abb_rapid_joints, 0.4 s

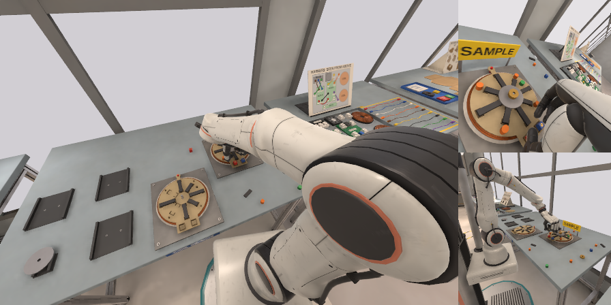R joints -21 -5 127 -62 64 80, 514 47 69, 0 1 -100, 63 -78 0, 12, tips 24 43 154, 24 90 157, 9 62 106, -14 57 94, -31 56 84. Torso joints 424. Base. Head -8 47. Camera 20 146 631, 68 -10 -73, -14 -99 0
MoveAbsJ [-21.0,-5.2,126.6,-61.6,64.1,80.1], vmax, fine, tool0;
g_MoveTo 12.5;
Set_thumb [24.4,42.5,154.4];
Set_index [24.5,90.4,156.9];
Set_middle [9.3,62.2,105.8];
Set_ring [-13.8,56.8,93.8];
Set_little [-30.7,55.6,84.2];
Set_torso [424.2];
Set_base [0.0,0.0,0.0];
Set_head [-8.0,46.9];

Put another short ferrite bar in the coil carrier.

MoveAbsJ [-24.9,-4.2,124.9,-63.0,85.6,93.3], vmax, fine, tool0;
g_MoveTo 12.6;
Set_thumb [24.4,42.3,154.5];
Set_index [24.1,90.5,156.8];
Set_middle [9.2,62.2,105.9];
Set_ring [-13.9,57.0,93.7];
Set_little [-30.0,55.8,83.5];
Set_head [-7.9,47.0];
